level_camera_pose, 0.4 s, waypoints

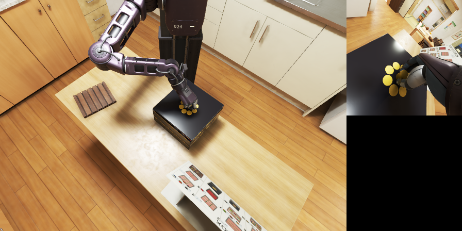R 84 726 435, 1 100 -2, 74 -3 -67, 15, tips 13 26 105, 20 54 105, 6 54 105, -9 36 47, -18 35 43. Base. Camera 879, 1 89 46, 100 -2 0
R521681359501600498574497433015t500500500i500500500m500500500r500500500l500500500 B500500500

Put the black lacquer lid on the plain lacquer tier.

R521683359500600497573498432000t501515495i499492498m500493497
